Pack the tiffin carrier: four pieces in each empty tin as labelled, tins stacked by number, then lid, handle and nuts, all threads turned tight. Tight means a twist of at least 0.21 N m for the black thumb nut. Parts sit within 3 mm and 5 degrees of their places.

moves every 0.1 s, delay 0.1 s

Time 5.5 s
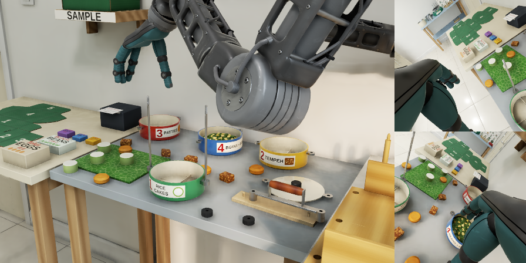C519 R543570547501600500415501552096t515488623i521606624m504606625r487607622e652530517 L472548484500600500585500447096t515512623i521394624m504394625r487393622e521533392

hold
Lm500502500
Li498500500m500519499r500511501
Li496500500m500544485r500542494
Li495500500m502554462r502563467
Lm502539457r503549448
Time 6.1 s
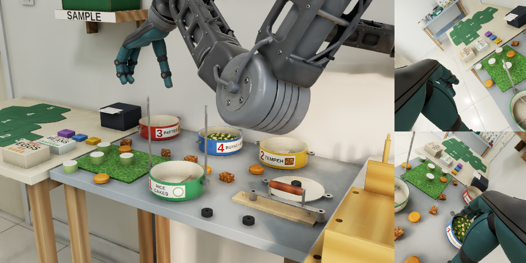C519 R543570547501600500415501553096t515488623i521606624m504606625r487607622e652530517 L472548484500600500585500447079t515512623i517394624m504440608r488439612e521533392

Li498500500m502516470r502521457
Lr501502478
Lm500501494r500500492
Lt500499500i500501500m500500496
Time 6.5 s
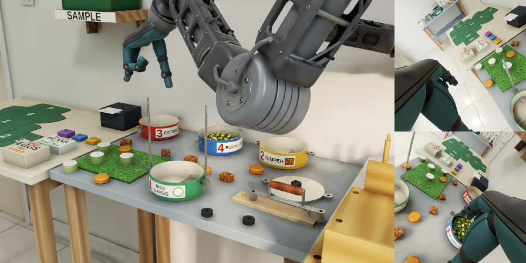C519 R543570547500600500415501553096t515488623i521606624m504606625r487607622e652530517 L472548484500600500585500447071t515512623i515395624m506456578r490460568e521533392

R502502494 L498500493t500488501i500511501m500500497e496499492
R506505484 L495500482t500485501i500513501e493499481
R510514471 L493505467500496500500t500486501i500515501
R513524461 L492513456500489500500t500487500i500514500
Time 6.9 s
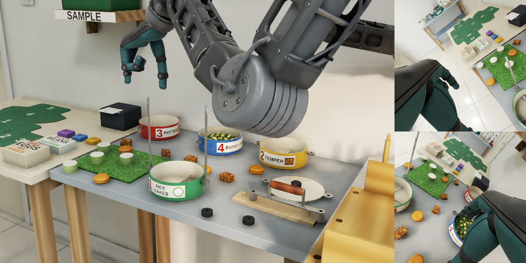C519 R545573541500600500415500553096t515488623i521606624m504606625r487607622e655530513 L470549478500600500586500449050t515498624i515409625m506456574r490460566e520534385

R514529454 L493519449500484500500t500487500i500513500
R513530451 L493521445500481500500t500487500i500512500
R511528448 L494521444500480500500t500499500i500502500
R510525447 L495521445500480500500t501489499i501511499m500500498r500499498
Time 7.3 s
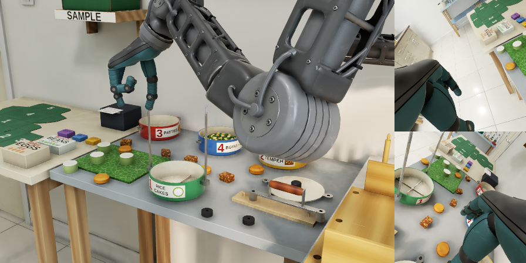C519 R550583524500600500415501553096t515488623i521606624m504606625r487607622e660531502 L467556458500600501595500468029t515484625i515423625m506456574r490460566e526536374

R509521447 L496522445499481500500t500498500i500503500m500501500r500499500
R507518449 L497522445499482500500t499497500i499502500m500500501r500500501e522498466
R504516457 L498521445500483500500t500492499i500508499m501500500r500501500e522496465
R502515470 L499521445500485500500t501479495i502521495m500500497r500500497
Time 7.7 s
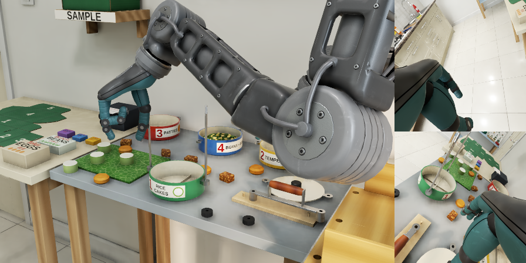C519 R553592502500600500415500553096t515488623i521606624m504606625r487607622e663531486 L466565435500600501600500495023t515481624i515427625m506457574r490460566e536537359

R501511484 L500521445500486500500t500501500i500498500m500499500r501500500
L501521445499487500500m500500501r500500501
R500501499 L501521445499489500500m500500502r500500502
L501521445500491500500
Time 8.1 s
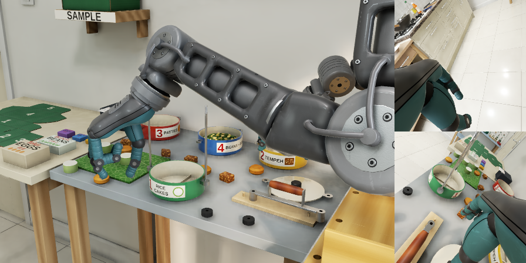C519 R553595496500600500415501553096t515488623i521606624m504606625r487607622e663531480 L466574412500600501599500515019t515477624i516429625m507456574r490460566e546534346

L502521445500494500500e522483467
L503521445e521479466
L503521445e520477468
L503521445e520477472
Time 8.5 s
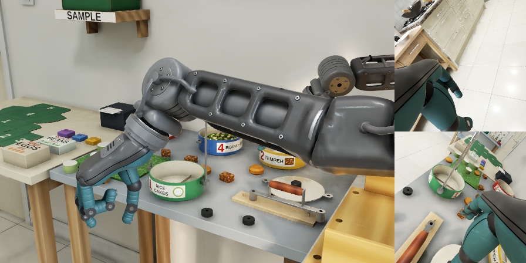C519 R553595496500600500415501552096t515488623i521606624m504606625r487607622e663531480 L466582389500600501598500522023t515480624i515427625m506457574r490460566e555527333

L504522446e518479476
L504522449e516480481
L504520459e512485487
L502517471e507491493
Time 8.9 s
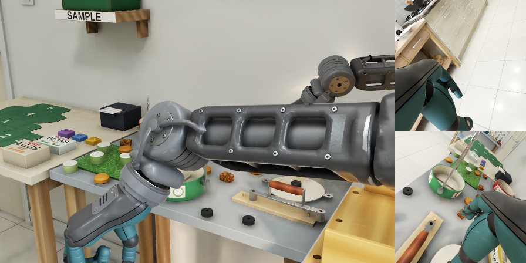C519 R553595496500600499415501552096t515488623i521606624m504606625r487607622e663531480 L468591367500600501598499522023t515480624i515427625m506457574r490460566e563518322

L501512484e504497497
Le502499499
L501501499
hold
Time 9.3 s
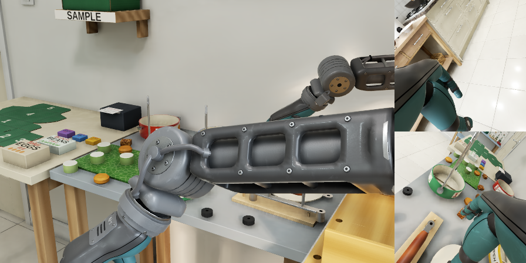C519 R553595496500600500415501553096t515488623i521606624m504606625r487607622e663531480 L468595361500600501598500522023t515480624i515427625m506457574r490460566e565516320

hold
B500500498
B502500494
B504500488
L499500501 B506500481
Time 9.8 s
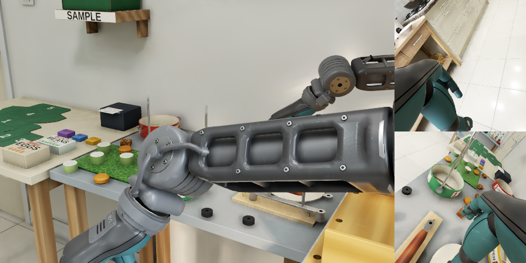C519 R554595497500600500416501554096t515488623i521606624m504606625r487607622e664531479 L467595364500600500598500520023t515480624i515427625m506457574r490460566e563516321

B508500474
B510500468
B512501463
B515501457
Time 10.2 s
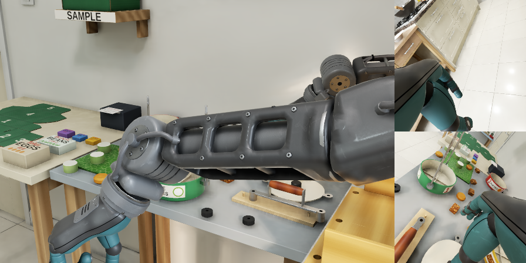C519 R556595502500600500420501560096t515488623i521606624m504606625r487607622e664531477 L460595375500600500599500513023t515480624i515427625m506457574r490460566e554516325

B517502451
B520503445
B522504440
B524505436
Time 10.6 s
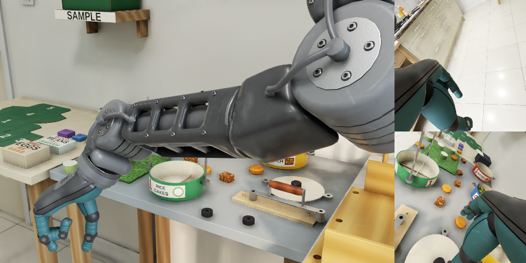C519 R561595511500600499430501571096t515488623i521606624m504606625r487607622e664531470 L447595399500600500600500498023t515480624i515427625m506457574r490460566e534516335

B526507432
B529509428
B531511424
B532514420
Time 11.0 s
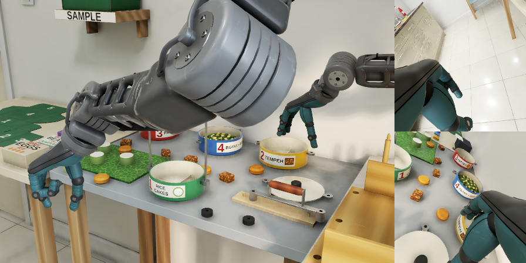C519 R567595521500600499445501584096t515488623i521606624m504606625r487607622e661531461 L433595435500600500598500478023t515480624i515427625m506457574r490460566e507516354

B532516417
B533519415
B533522414
B533525413
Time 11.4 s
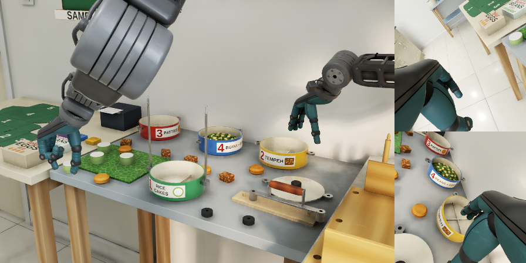C519 R574595529500600499467501594096t515488623i521606624m504606625r487607622e651531449 L423596478501600500590500455023t515480624i515427625m506457574r490460566e476516381

B532527411
B530529410
B528531411
B526533412
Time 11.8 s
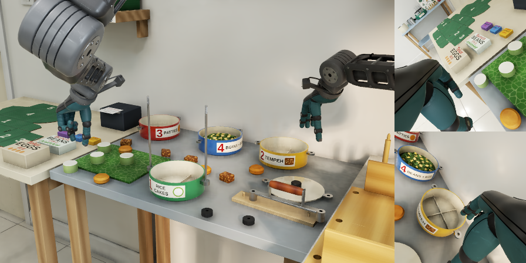C519 R580595534500600499492501600096t515488623i521606624m504606625r487607622e634531437 L421595523500600500575500434023t515480624i515427625m506457574r490460566e448516416

B523534412
B520534413
B518534415
B515534418
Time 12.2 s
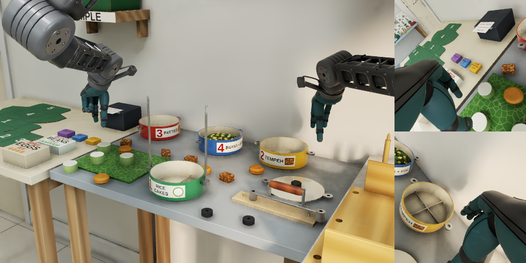C519 R584595532500600499520501598096t515488623i521606624m504606625r487607622e606531423 L428595566500600500554500416023t515480624i515427625m506457574r490460566e423516462

B511533420
B509531423
B507529427
B505527431
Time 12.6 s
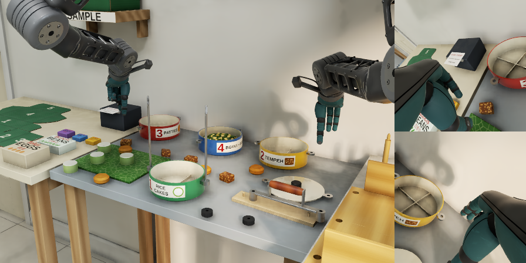C519 R585595527499600500539501592096t515488623i521606624m504606625r487607622e588531417 L440595591500600500536499407023t515480624i515427625m506457574r490460566e414516487

B503525436
B502522440
B501520445
B500517450
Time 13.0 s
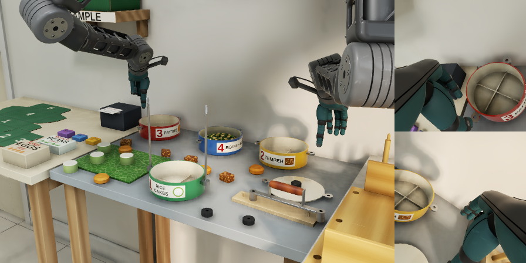C519 R586595520499600500557501582096t515488623i521606624m504606625r487607622e563531411 L456595612500600500516500401023t515480624i515427625m506457574r490460566e410516518

B499515456
B498512462
B498510468
B499508474
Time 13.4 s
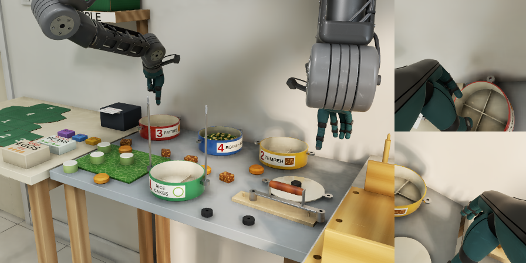C519 R585595515499600500565501576096t515488623i521606624m504606625r487607622e553531409 L466595620500600500506500400023t515480624i515427625m506457574r490460566e410516530

B500506480
B500504487
B499502493
hold
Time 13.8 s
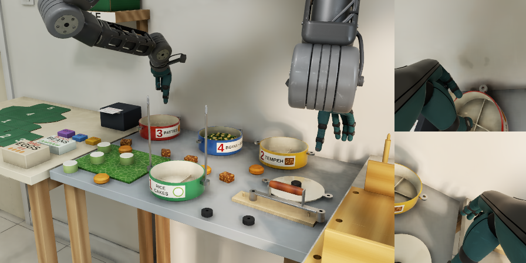C519 R585595512500600500569500572096t515488623i521606624m504606625r487607622e546531408 L471595624500600500500500400023t515480624i515427625m506457574r490460566e411516538

hold
hold
hold
hold
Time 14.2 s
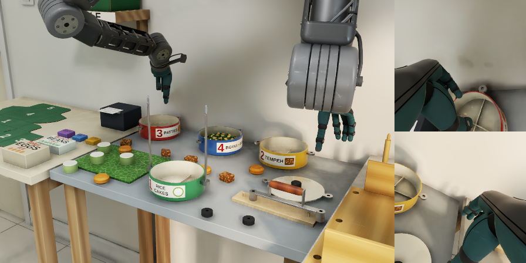C519 R585595512500600500569501572096t515488623i521606624m504606625r487607622e546531408 L471595624500600500500500400023t515480624i515427625m506457574r490460566e411516538

hold
L499500499
L491501495498501500500
L480503490495502500500
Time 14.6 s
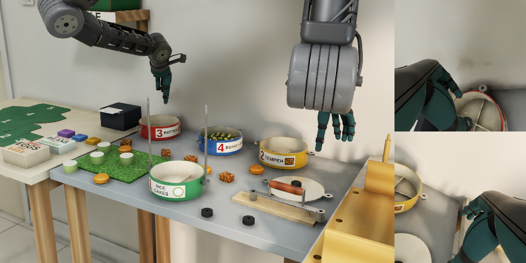C519 R585595512500600500569501572096t515488623i521606624m504606625r487607622e546531408 L471595623500600499500499400023t515480624i515427625m506457574r490460566e411516538

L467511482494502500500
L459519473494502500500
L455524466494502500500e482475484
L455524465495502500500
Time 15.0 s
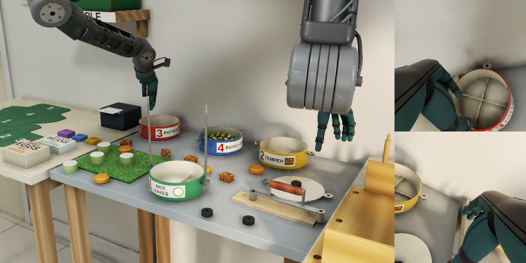C519 R585595512499600500569501572096t515488623i521606624m504606625r487607622e546531408 L457601614500600491497491400023t515480624i515427625m506457574r490460566e405508534

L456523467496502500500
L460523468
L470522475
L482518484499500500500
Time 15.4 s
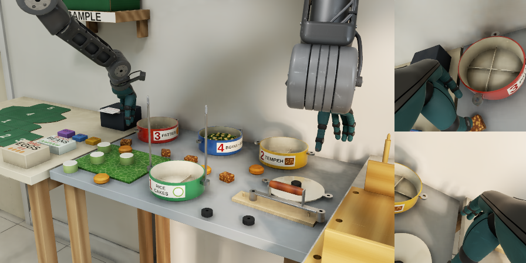C519 R585595512499600500569501572096t515488623i521606624m504606625r487607622e546531408 L438611599500599486495486401023t515480624i515427625m506457574r490460566e400500525

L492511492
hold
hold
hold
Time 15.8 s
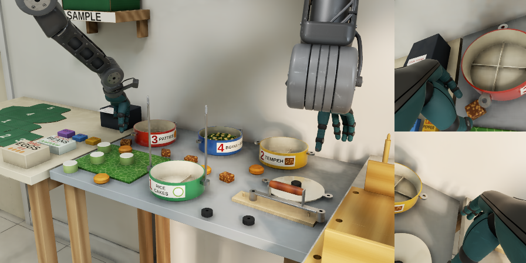C519 R585595512500600500569501572096t515488623i521606624m504606625r487607622e546531408 L436614597500599486495486401023t515480624i515427625m506457574r490460566e400501524

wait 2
L506506501
L511512501501501500500
L511519500
L507523499
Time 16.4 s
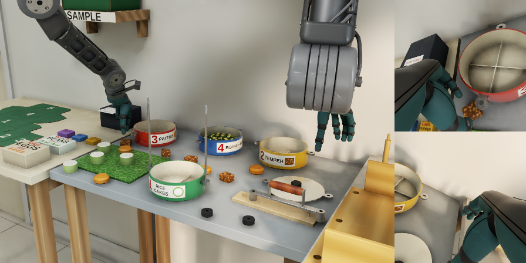C519 R585595512500600500569501572096t515488623i521606624m504606625r487607622e546531408 L438616598500599486495486401023t515480624i515427625m506457574r490460566e402503524

L502520500500500501500
L501515500
hold
L501503500
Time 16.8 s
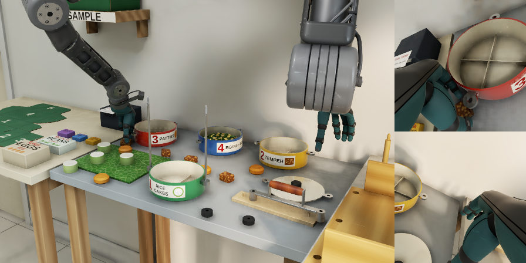C519 R585595512500600500569501572096t515488623i521606624m504606625r487607622e546531408 L440624597499599486494486401023t515480624i515427625m506457574r490460566e406510524

hold
Li499499501
hold
Lt500495500i500505500
Li500507499
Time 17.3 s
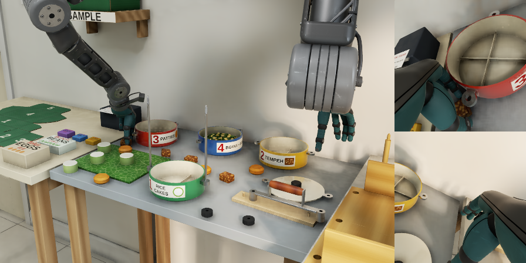C519 R585595512500600500569501572096t515488623i521606624m504606625r487607622e546531408 L440625597499599486494486401023t515480624i515426626m506457574r490460566e407510524

Li500507499
Lt500496500i500505500
Li500504500
Lt500501500i501500500
Lt500497499i501504499m500500499r500500499
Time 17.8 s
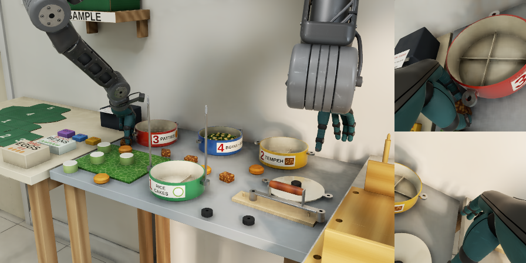C519 R585595512500600500569501572096t515488623i521606624m504606625r487607622e546531408 L440625597499599486494486401014t515475624i515433626m506457574r490460566e407510524

Lm500500497r500500497
L499498500t500496499
L494489499m500500497r500500497
L491476498m500500497r500499498e485478500
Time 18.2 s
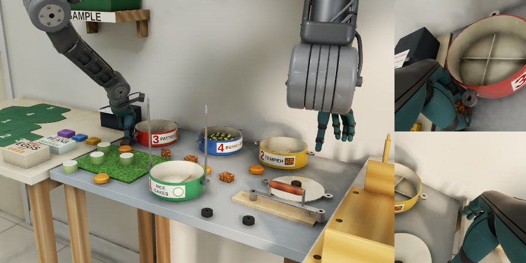C519 R585595512500600500569501572096t515488623i521606624m504606625r487607622e546531408 L440625597499599486494486401014t515474624i516434625m506456572r490460564e406510524

L497463497t501497500r500499498
L511456497
L531461495
L546472493500501500500
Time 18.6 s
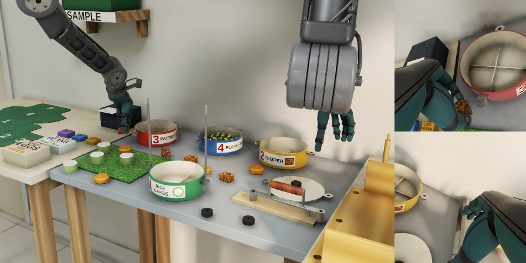C519 R585595512499600500569501572096t515488623i521606624m504606625r487607622e546531408 L441609596499599486494486401014t515474624i516434625m507456569r490459561e400500521

L556482491500503500500e508513498
L558488490500505500500e510518503
L558491490500507500500e513522504
L558494488499507499500e517525504
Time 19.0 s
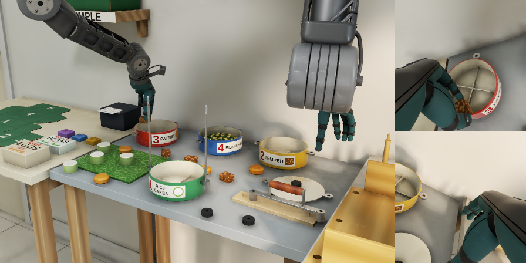C519 R585595512500600500569500572096t515488623i521606624m504606625r487607622e546531408 L461602593498599487491487401014t516474624i516434625m507456569r490459561e403504521

L559496487499507499500e520527506
L559498487500507500500e523528506
L558499486500508500500
L558500485500508499500
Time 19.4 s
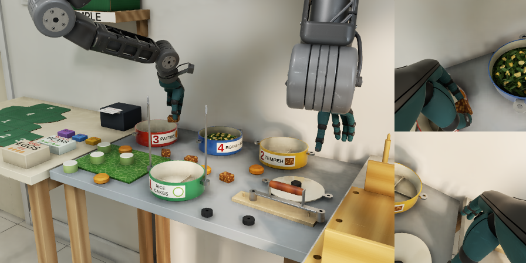C519 R585595512500600500569501572096t515488623i521606624m504606625r487607622e546531408 L485600588497599486481486403014t516474624i516434625m507456569r490459561e411516523

L557501484500508499500
L557501483500508500500
L557501482500509500500
L557502481499509500500e535523507
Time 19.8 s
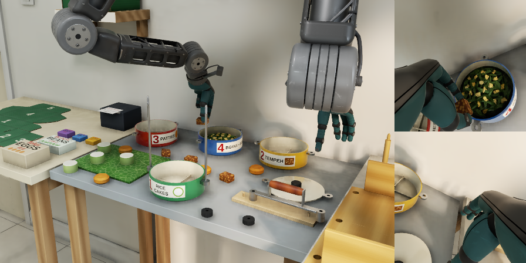C519 R585595512500600500569501572096t515488623i521606624m504606625r487607622e546531408 L509601581496599487469486406014t516474624i516434625m507456569r490459561e424527524

L556503480499509500500e537521507
L555504479500508500500e539519504
L555505477500508499500e537516511
L554505476500509499500e535513520
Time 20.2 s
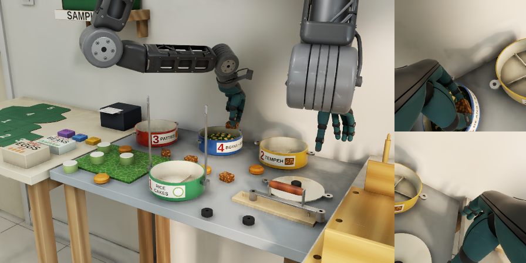C519 R585595512500600500569500572096t515488623i521606624m504606625r487607622e546531408 L532602573494599487458486410014t516474624i516434625m507456569r490459561e440536526

L551506477500508500500e534510525
L546508477500506500500e534508524
L535511481e527505520
L522511487e519503516
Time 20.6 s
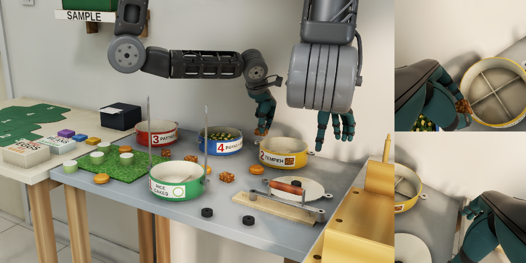C519 R585595512500600500569500572096t515488623i521606624m504606625r487607622e546531408 L556605561493599488448486416014t516474624i516434625m507456569r490459561e457541537

L510507493e509501510
hold
hold
hold
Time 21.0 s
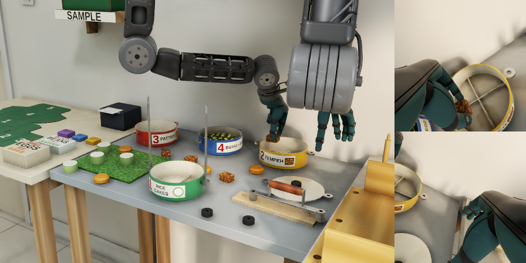C519 R585595512500600500569501572096t515488623i521606624m504606625r487607622e546531408 L560607559493599488448486416014t516474624i516434625m507456569r490459561e460541540

L499510501500501500500
L498520500
L498528500e504500504
L499529500e506500512
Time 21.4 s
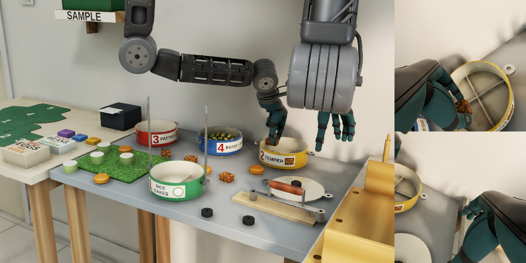C519 R585595512500600500569501572096t515488623i521606624m504606625r487607622e546531408 L559611559493599488447486416014t516474624i516434625m507456569r490459561e460541540

L500525501e506500512
L500518501
L500510499
hold
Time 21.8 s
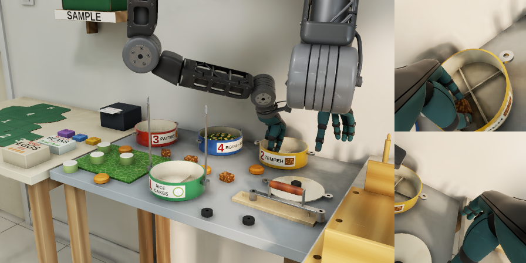C519 R585595512500600500569500572096t515488623i521606624m504606625r487607622e546531408 L559622559493599488447486416014t516474624i516434625m507456569r490459561e462541543

hold
hold
Lt500498500i500502500
Lt500501500i500501500
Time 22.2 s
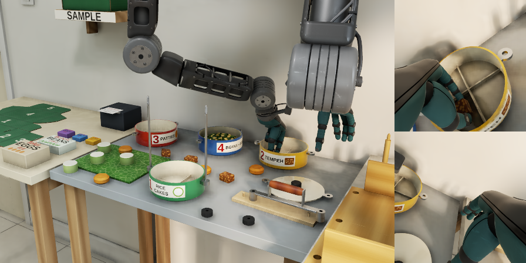C519 R585595512500600500569501572096t515488623i521606624m504606625r487607622e546531408 L559623559493599488447486416014t516474624i516434625m507456569r490459561e462541543

L500498500i500499500
L500497500t500501500
L500490500
L500478500
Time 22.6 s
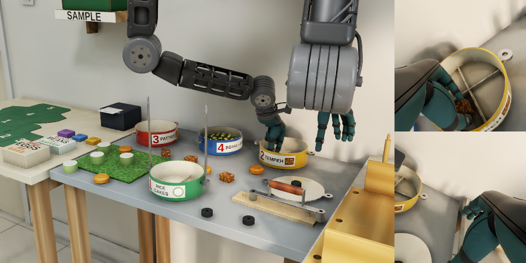C519 R585595512500600500569501572096t515488623i521606624m504606625r487607622e546531408 L559622559493599488447486416016t515476624i516433625m507456569r490459561e462541543

L493468502500503499500
L480463506500509498500i500499500m500500502r500501502
L462469511500515496500m500501503r500501504e446482528
L448480514500520494500m500501503e434470537
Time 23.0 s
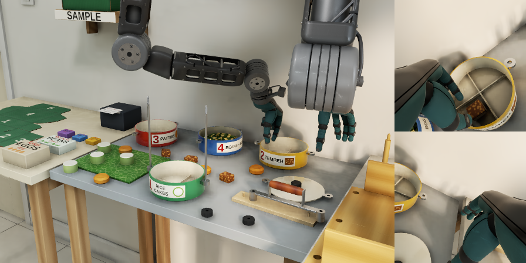C519 R585595512500600500569501572096t515488623i521606624m504606625r487607622e546531408 L554608560495599489440488421016t515476625i516432625m507457570r490459562e454540545

L440491515500522494500i500499500m500500502r500500503e432459540
L438497515500521494500i499499500m500499502e438451540
L439500515499519494500
L439501515498518494500
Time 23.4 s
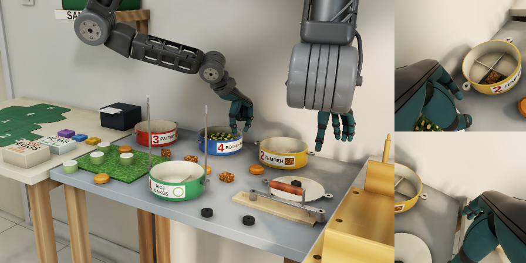C519 R585595512499600500569501572096t515488623i521606624m504606625r487607622e546531408 L530605566500600490418494442016t515476625i515431625m507457573r490460566e428524561

L438503514498518495500m500500501
L438504513498517496500
L439506512498516496500
L439507512498515496500
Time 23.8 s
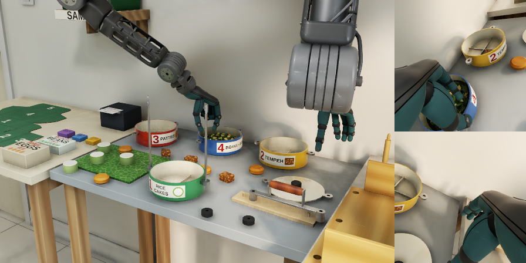C519 R585595512499600500569501572096t515488623i521606624m504606625r487607622e546531408 L504606572504599487406499465017t515476625i515431625m507457574r490460566e412501574

L440509511498514496500
L442511510498512497500
L452513508498508498500
L466513505499504499500
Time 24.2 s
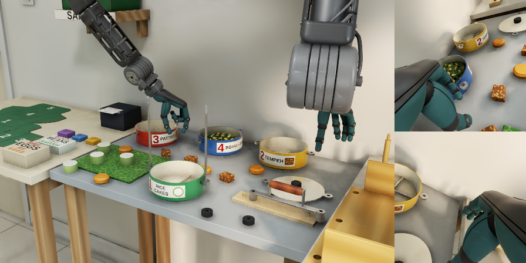C519 R585595512499600500569501572096t515488623i521606624m504606625r487607622e546531408 L480610577506598483402503483017t515476625i515431625m507457574r490460566e407488576

L481511502
L492506500
hold
hold
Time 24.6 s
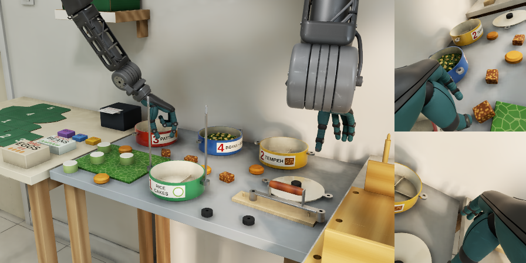C519 R585595512500600500569501572096t515488623i521606624m504606625r487607622e546531408 L472613577507598483401504485017t515476625i515431625m507457574r490460566e405488573

hold
L501504495t499504500i500496500
L502508491
L503513489t500503500
